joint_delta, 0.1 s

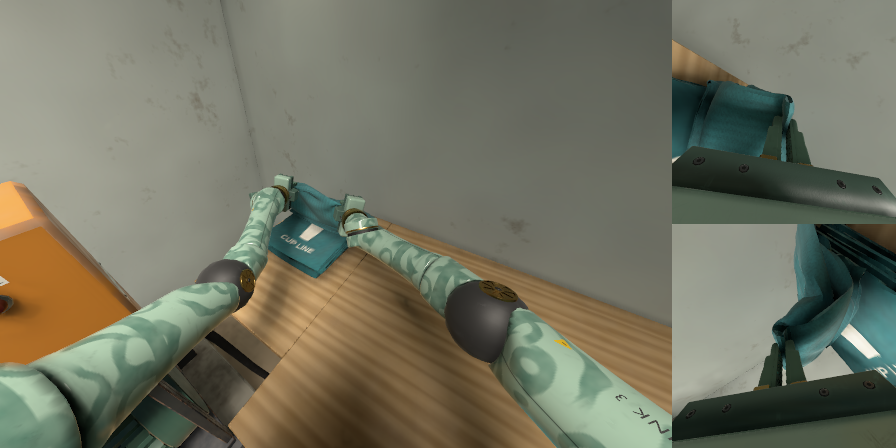R joints 79 -17 -89 28 -1 -24 19, 740 143 198, 87 41 -26, -34 14 -93, 7. L joints 64 1 25 39 22 -24 -128, 823 347 196, 96 6 -26, 26 -11 96, 8. Torso joints 319. Base. Head 14 38. Camera 158 21 588, 76 19 -62, 24 -97 0

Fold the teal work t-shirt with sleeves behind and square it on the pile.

R514522503554552464471499 L501492511534478464528499 B500500500
